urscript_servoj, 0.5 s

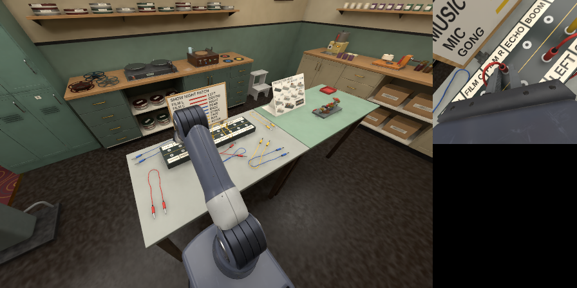R joints 3 62 69 -60 25 84, 720 -109 71, 53 -38 -76, -59 -81 0, 20. Torso joints 584. Base. Head -31 45. Camera 11 111 762, 60 -37 -71, -52 -85 0
servoj([0.0438, 1.0846, 1.2054, -1.0418, 0.4282, 1.4691])
rq_move(210)
set_torso([0.584])
set_base([0.000, 0.000, 0.0000])
set_head([-0.5486, 0.7874])

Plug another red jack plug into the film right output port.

servoj([0.0324, 1.0361, 1.2466, -1.0295, 0.4436, 1.4663])
rq_move(196)
set_base([0.000, 0.000, -0.0004])
